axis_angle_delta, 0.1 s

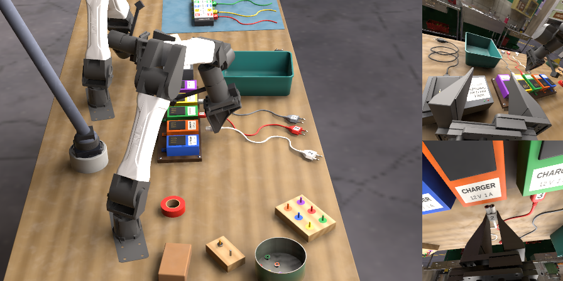R 357 29 850, 29 -8 -95, 21 98 -2, 17. L 294 388 949, 81 -57 -14, -55 -82 15, 75. Camera -20 -1559 1950, 18 80 -57, 97 -24 -2

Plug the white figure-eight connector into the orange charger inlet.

right position: -0.1 0.1 0.0; gripper: 0.7
